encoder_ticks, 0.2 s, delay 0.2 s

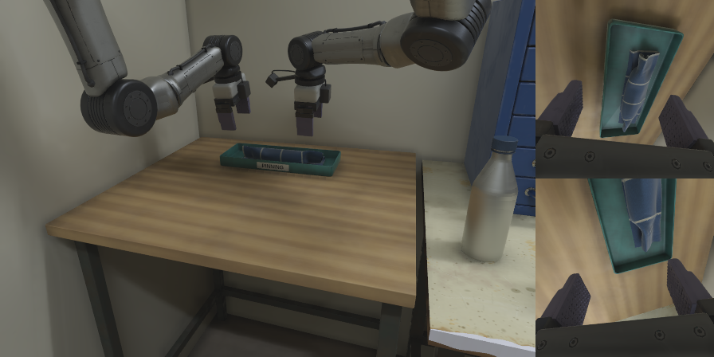R joints 47 12 -77 80 39 -76 -33, 510 17 141, 21 7 -97, 96 17 22, 90. L joints 8 -2 -1 101 -2 -96 100, 476 215 142, 22 0 -98, 96 15 21, 90. Torso joints 547. Base. Camera -336 -348 372, 80 46 -38, 49 -87 -3
2586,2180,1170,2963,2492,1178,1668,90,2134,2025,2035,3195,2026,957,3181,90,547,0,0,2048

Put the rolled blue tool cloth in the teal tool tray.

done
